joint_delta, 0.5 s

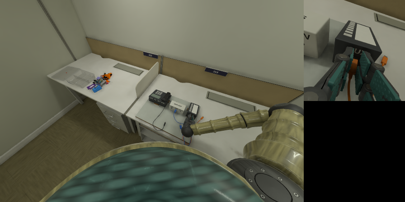R joints 67 64 56 125 -9 93 131, 553 -426 80, 70 -53 -48, -59 -80 1, 15. Torso joints 803. Camera 125 -11 896, 63 -8 -77, -13 -99 0

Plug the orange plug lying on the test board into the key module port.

R506501500494507492496485
